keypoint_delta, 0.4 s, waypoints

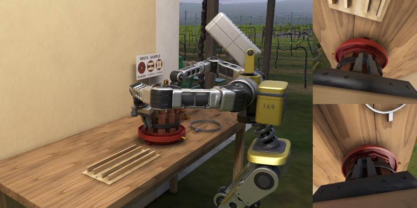R 89 490 1609, -10 99 -11, 80 1 -60, 14. L -44 489 1430, 22 93 31, -80 -1 60, 14. Base. Camera 598, 0 26 97, 100 1 0

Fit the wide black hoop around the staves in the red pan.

R500507500511499492489499508 L500506500510500492489500508 B500500500
